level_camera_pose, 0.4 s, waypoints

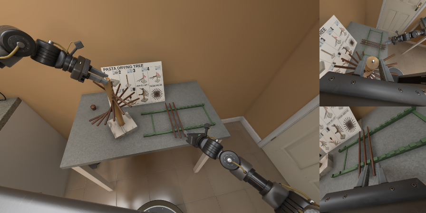R 171 690 409, -33 58 75, 94 29 19, 21. L -248 354 485, 74 65 17, 22 0 -97, 35. Base. Head 8 48. Camera 745, 0 74 67, 100 0 0
R543672352467558575594529519021 L438588371574565517522500403035 B500500500 E500500

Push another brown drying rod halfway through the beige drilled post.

R540677355468558575594529518021 L438588371574565517522500403000
